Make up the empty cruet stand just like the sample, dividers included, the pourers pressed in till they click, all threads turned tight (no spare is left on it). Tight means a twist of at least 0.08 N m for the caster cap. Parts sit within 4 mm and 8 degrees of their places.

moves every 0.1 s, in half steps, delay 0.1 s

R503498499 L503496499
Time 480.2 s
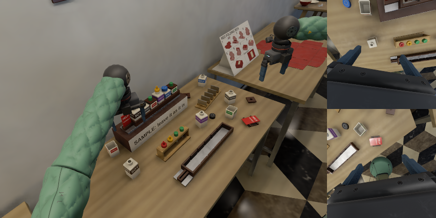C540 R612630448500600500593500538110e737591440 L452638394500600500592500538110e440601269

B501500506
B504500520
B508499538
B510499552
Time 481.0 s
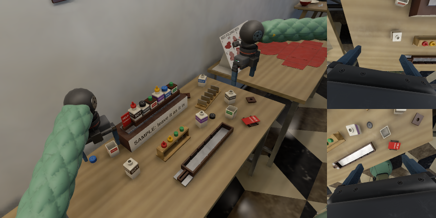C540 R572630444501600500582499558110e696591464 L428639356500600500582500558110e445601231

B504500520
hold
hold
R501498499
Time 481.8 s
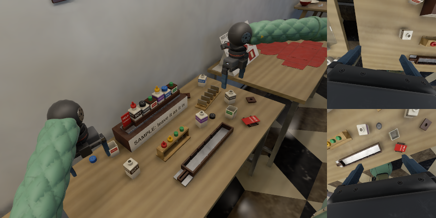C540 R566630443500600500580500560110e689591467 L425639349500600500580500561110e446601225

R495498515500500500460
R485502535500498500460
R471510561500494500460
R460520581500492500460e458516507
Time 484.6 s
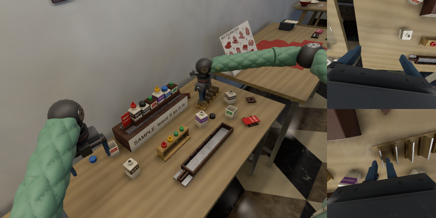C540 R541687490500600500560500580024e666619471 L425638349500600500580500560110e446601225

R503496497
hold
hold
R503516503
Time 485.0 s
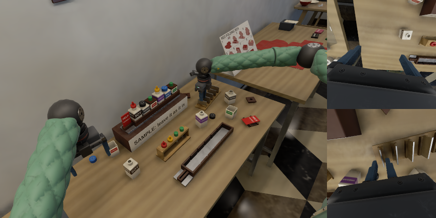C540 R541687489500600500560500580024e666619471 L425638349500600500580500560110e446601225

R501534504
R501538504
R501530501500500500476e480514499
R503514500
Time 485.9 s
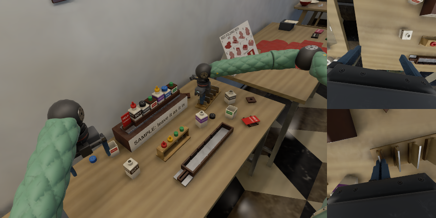C540 R541695490500600500560500580003e665622471 L425638349500600500580500560110e446601225

R501458499
R500434492
R498424477
R492420446501502501500
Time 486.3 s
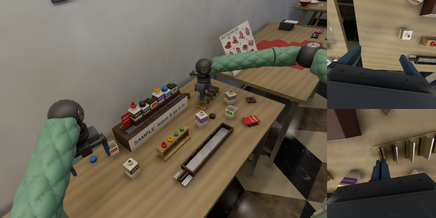C540 R540683488500600500560500580003e666617471 L425638349500600500580500560110e446601225

R482420414
R478436394501504501500
R476450382501504501500e465476497
R475466375500504503500e459482496
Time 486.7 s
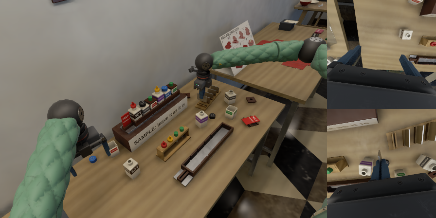C540 R536670468499600502562499579003e664610470 L425638349500600500580500560110e446601225

R472472369500504503500e449486494
R473480374500504503500
R472488372501504501500
R472490372503504503500
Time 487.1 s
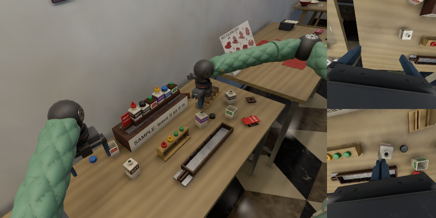C540 R530666440497600503564500577003e654607469 L425638349500600500580500560110e446602226

R473498371501504504500
R473502371500504503500e424502487
R475508372500504503500e417500482
R475514372501504501500
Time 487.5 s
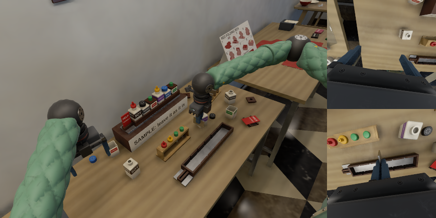C540 R523667410495600505567500574003e640605466 L425638349500600500580500560110e446601226

R474522378501504501500
R477530390501504501500
R483536406500502503500
R489540437500502503500
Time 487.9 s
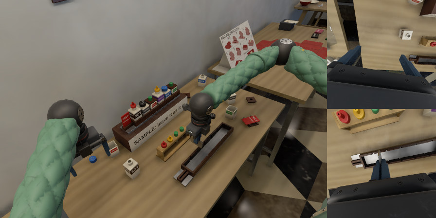C540 R519673390494600506568500573003e623608461 L425639349500600500580500560110e446601226

R495542464
R499534484
R502522496
R501514499
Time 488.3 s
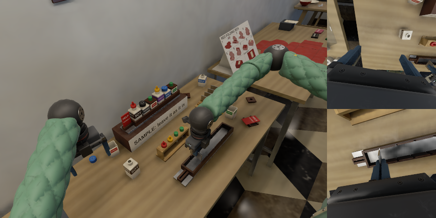C540 R518681385494600506569500573003e619612460 L425638349500600500580500560110e446601226

R501510499
hold
R503500500
hold
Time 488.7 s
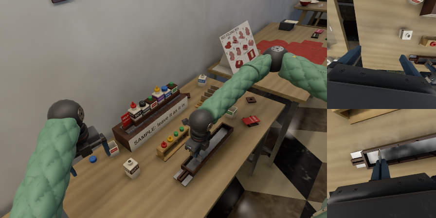C540 R518683385494600506569500573003e619614460 L425638349500600500580500560110e446601226

hold
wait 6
R501498499
R501502499
R500506500
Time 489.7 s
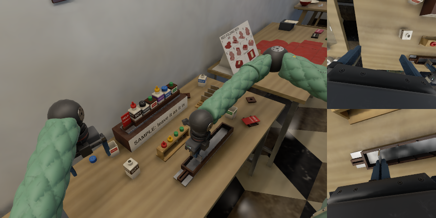C540 R517683385494600506569500573003e619614460 L425638349500600500580500560110e446601226

R501506501
R504504499
R506506498
R504506496
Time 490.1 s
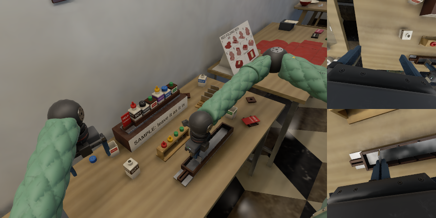C540 R518685385494600506569500573003e619615460 L425638349500600500580500560110e446601226

R503506497
R503506497
R503506500497500497500
R503506500496500496500e492510497
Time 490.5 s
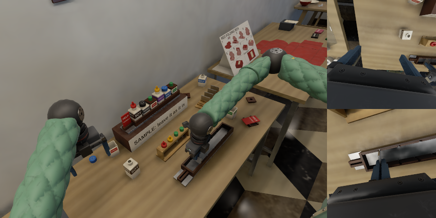C540 R517687385494600505569500573003e618616460 L425638349500600500580500560110e446601226

R503508500495500494500e492510497
R503508500495500494500
R503508500495500494500
R501508499495500494500
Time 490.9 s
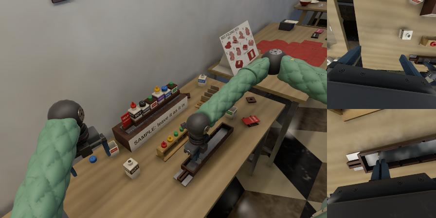C540 R517689385499600501569500573003e618617460 L425638349500600500580500560110e446602226

R501510499
R503510500
R503508500
R503508500
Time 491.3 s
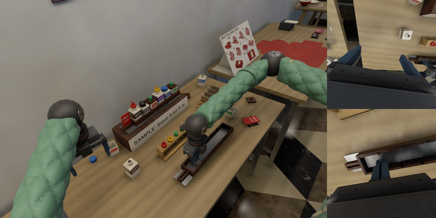C540 R517692385500600500569500573003e617619460 L425638349500600500580500560110e446602226

R503504500
R503502500500500500510
R503498500500500500508
hold
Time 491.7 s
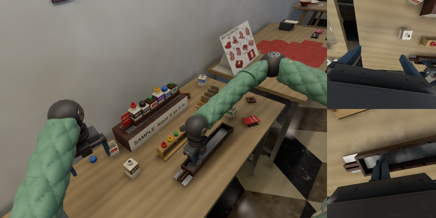C540 R517693385500600500569500573013e617620460 L425638349500600500580500560110e446602226

hold
hold
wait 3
R501480499
R503460500
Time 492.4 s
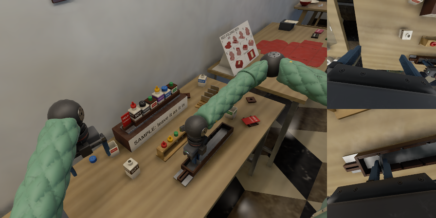C540 R517693385501600500569500573011e617619460 L425638349500600500580500560110e446602226

R504448504
R506448516500498500513
R514450546
R525456579500498500500
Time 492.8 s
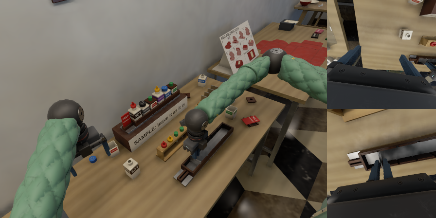C540 R518683387500600500568500573011e621614461 L425638349500600500580500560110e446602226

R531462607499498501500
R535470614499496501500e574490523
R535476621500496500500
R534480622
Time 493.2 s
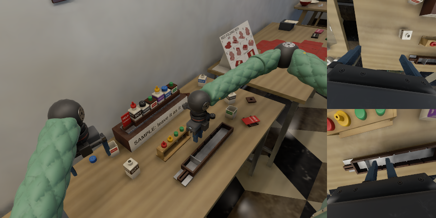C540 R524676410500600499567501575024e639611467 L425638350500600500580500560110e446601226

R534484622501496501500
R535484621501496501500
R537488623501496499500
R537492623501496499500e545500505
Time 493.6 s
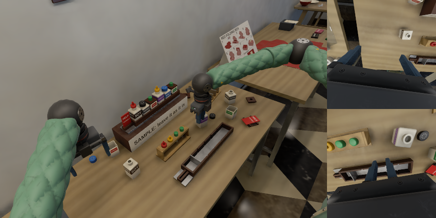C540 R531673436500600499565501576024e654611470 L425638349500600500580500560110e446601226

R535494621e541500504
R534496622501496501500e538506504
R535500624
R535504621500496500500
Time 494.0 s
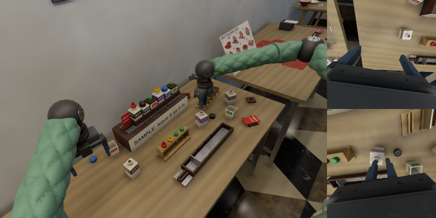C540 R537673462500600500562500578024e665611471 L425638349500600500580500560110e446601225

R535510621500496500500
R534514617501496501500
R531520607
R527528588503498500500
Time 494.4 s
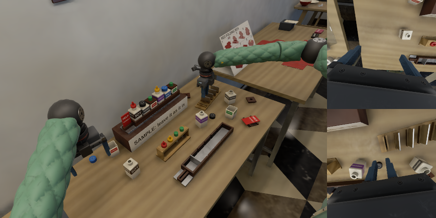C540 R544676487500600499560501580024e671614471 L425638349500600500580500560110e446602225

R519534561e487516501
R512538535
R505530514500498500500
R503524503
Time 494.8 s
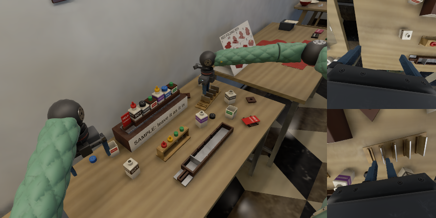C540 R547684499500600500559500581024e671617471 L425638349500600500580500560110e446601225

R501514499
R503510497
hold
R503500500
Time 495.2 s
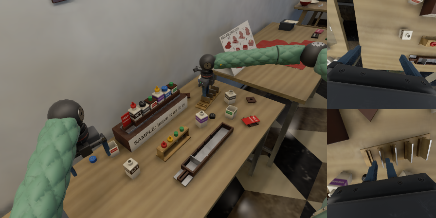C540 R547687499500600500559500581024e671618471 L425638349500600500580500560110e446601225

hold
hold
hold
R503518500500502500500
R503536500
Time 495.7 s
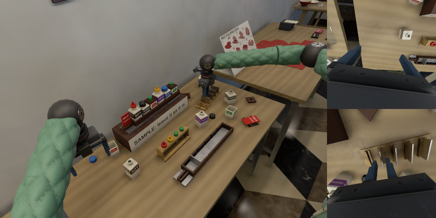C540 R547687499500600500559500581024e671619471 L425638349500600500580500560110e446601225

R503540500
R503526500501500501476
R504514499
hold
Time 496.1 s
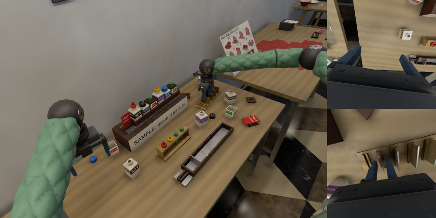C540 R547695499500600500560500580024e671622471 L425639349500600500580500560110e446601225

hold
hold
hold
hold
hold
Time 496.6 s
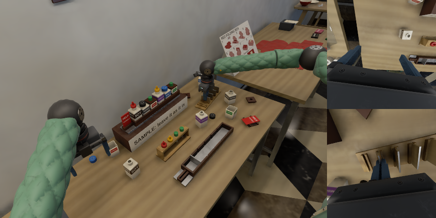C540 R547695499500600500560500580003e671622471 L425638349500600500580500560110e446601225

R501478499
R501458499
R500438492
R500428479
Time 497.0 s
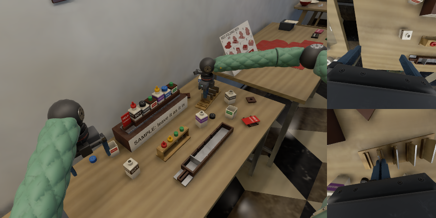C540 R547688499499600500560500580003e671619471 L425638349500600500580500560110e446601225

R493424450500502500500e489468499
R485424417501504501500e486468499
R479438393501504501500e480476499
R479456383501504501500e477484499
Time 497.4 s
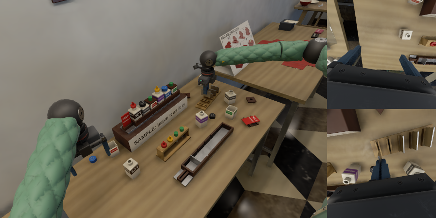C540 R544674483499600502561499579003e671612471 L425639349500600500580500560110e446602225

R476470377500504503500
R476478374500504503500
R476486374500504503500
R476492371
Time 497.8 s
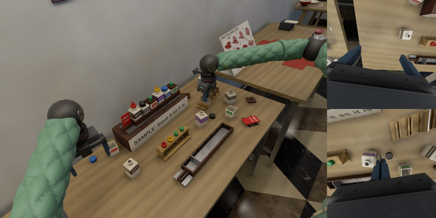C540 R539669458497600503564500577003e667609471 L425638349500600500580500560110e446601225

R476498371501504501500e444496497
R476502371503504503500e437498495
R476504371501504504500e432504493
R476510371500504503500e425508491
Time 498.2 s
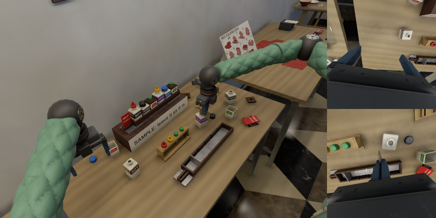C540 R534669431495600505566500575003e656608470 L425638349500600500580500560110e446601225

R476514374500504503500e420506488
R477520378501504501500
R479524390501502501500
R484526407501502501500
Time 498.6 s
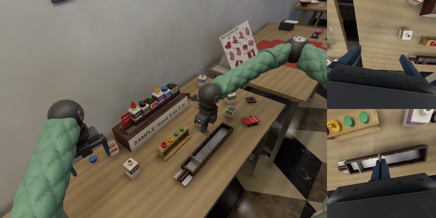C540 R529674405495600506568499574003e640609467 L425639349500600500580500560110e446601226

R491530433500502503500
R494532457
R500528482
R502522493
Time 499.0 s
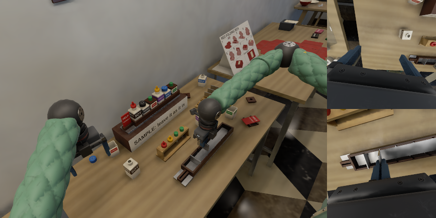C540 R527682395494600506568500573003e632613465 L425638349500600500580500560110e446601226

R503514500
R503508500
R503502500
hold
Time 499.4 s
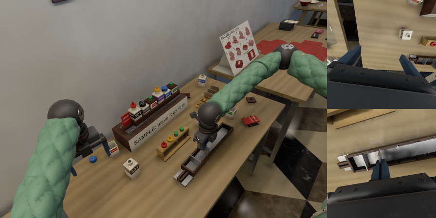C540 R527684395494600506568500573003e632614465 L425638349500600500580500560110e446601226

R500498500
hold
hold
R504496499
hold
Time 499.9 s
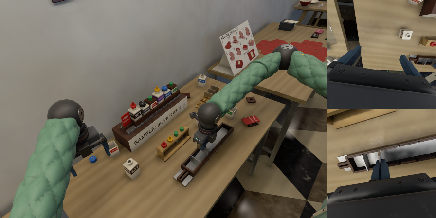C540 R527684395494600506568500573003e632615465 L425638349500600500580500560110e446601226

R503500500
R503502500
R503504500
R504504499501500501500
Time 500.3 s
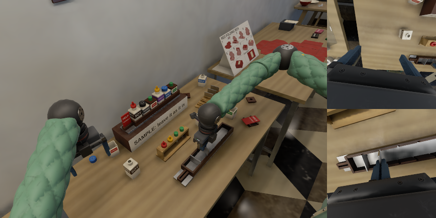C540 R527685395493600506568500573003e632615465 L425638349500600500580500560110e446601226

R504506499
R506506498
R504506496
R504506499
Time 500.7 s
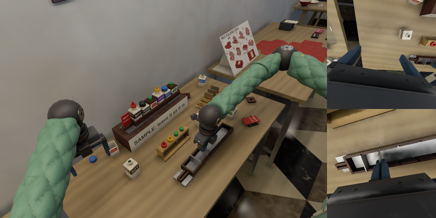C540 R527687395493600507568500573003e632616465 L425638349500600500580500560110e446601226

R503506500497500497500
R501506501496500496500
R501508501495500494500
R503508500495500494500
